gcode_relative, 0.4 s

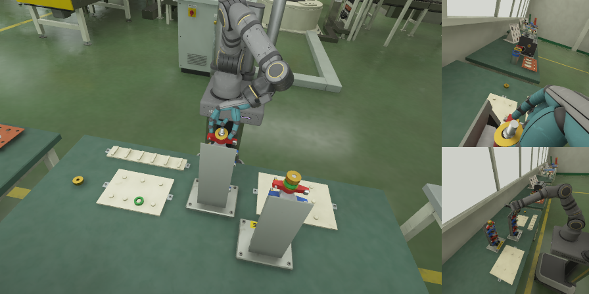R 548 44 302, 46 -11 -88, -19 -98 2, 28, tips 13 11 104, 13 67 105, 5 36 63. Base. Camera 1080 92 721, -75 -6 -66, -17 98 10

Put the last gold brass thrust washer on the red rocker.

G91 G1 X-0.8 Y0.6 Z0.0 A0.0 B0.0 C0.0 S21.9
M100 (thumb) 0.2 0.4 1.1
M100 (index) 0.0 -2.1 0.0
